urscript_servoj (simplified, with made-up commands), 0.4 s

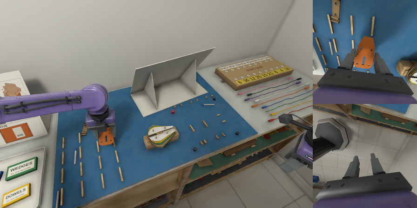R joints 145 103 45 128 40 131 -67, 359 -399 146, 0 0 -100, 74 -67 0, 35. L joints 114 53 57 112 -56 -91 -82, 464 234 82, -2 6 -100, 29 -95 -6, 55. Torso joints 727. Base. Camera 130 6 623, 69 4 -72, 6 -100 0
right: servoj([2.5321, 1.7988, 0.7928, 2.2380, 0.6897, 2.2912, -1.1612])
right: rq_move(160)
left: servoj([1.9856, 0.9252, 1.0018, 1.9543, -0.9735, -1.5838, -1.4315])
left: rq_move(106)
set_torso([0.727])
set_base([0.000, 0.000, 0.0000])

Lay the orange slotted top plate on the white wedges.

right: servoj([2.5322, 1.7988, 0.7922, 2.2376, 0.6902, 2.2904, -1.1610])
left: servoj([1.9121, 0.6821, 1.2135, 1.8427, -0.8440, -1.6736, -1.9723])
left: rq_move(130)
set_base([0.000, 0.000, -0.0003])
